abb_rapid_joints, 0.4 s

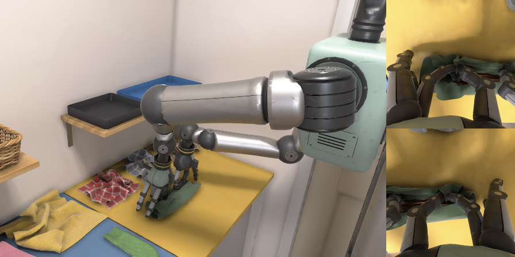R joints 17 -5 -24 78 17 -91 98, 559 -65 824, 9 0 -100, -1 -100 0, 0, tips 0 -20 145, 23 84 143, 0 -2 144, -23 78 145. L joints 77 11 -116 70 -56 -7 -119, 564 72 824, 8 -1 -100, 0 -100 1, 0, tips 0 21 144, 23 -78 145, 0 4 143, -23 -84 143. Torso joints 856. Base. Camera -24 854 1549, 47 -79 -41, -84 -54 8
T_ROB_R: MoveAbsJ [17.4,-5.0,-24.1,78.1,16.9,-91.3,98.2], vmax, fine, tool0;
T_ROB_R: g_MoveTo 0.0;
T_ROB_R: Set_thumb [0.0,-19.5,144.5];
T_ROB_R: Set_index [23.0,84.3,142.9];
T_ROB_R: Set_middle [0.0,-2.4,143.8];
T_ROB_R: Set_ring [-23.0,77.7,145.3];
T_ROB_L: MoveAbsJ [77.3,11.4,-116.1,70.4,-56.3,-6.6,-119.0], vmax, fine, tool0;
T_ROB_L: g_MoveTo 0.0;
T_ROB_L: Set_thumb [0.0,20.6,144.1];
T_ROB_L: Set_index [23.0,-77.9,145.3];
T_ROB_L: Set_middle [0.0,3.5,143.2];
T_ROB_L: Set_ring [-23.0,-84.3,143.0];
Set_torso [856.4];
Set_base [0.0,0.0,0.0];

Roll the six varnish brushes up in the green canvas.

T_ROB_R: MoveAbsJ [14.3,-3.6,-26.4,82.6,18.0,-92.6,99.0], vmax, fine, tool0;
T_ROB_R: Set_thumb [0.0,1.6,135.3];
T_ROB_R: Set_index [23.0,88.5,140.0];
T_ROB_R: Set_middle [0.0,-25.5,127.9];
T_ROB_R: Set_ring [-23.0,78.2,145.2];
T_ROB_L: MoveAbsJ [77.2,13.8,-115.9,76.7,-56.7,-9.8,-116.0], vmax, fine, tool0;
T_ROB_L: Set_thumb [0.0,0.5,135.6];
T_ROB_L: Set_index [23.0,-77.8,145.4];
T_ROB_L: Set_middle [0.0,25.8,126.7];
T_ROB_L: Set_ring [-23.0,-89.3,140.1];
Set_base [0.1,0.1,0.0];
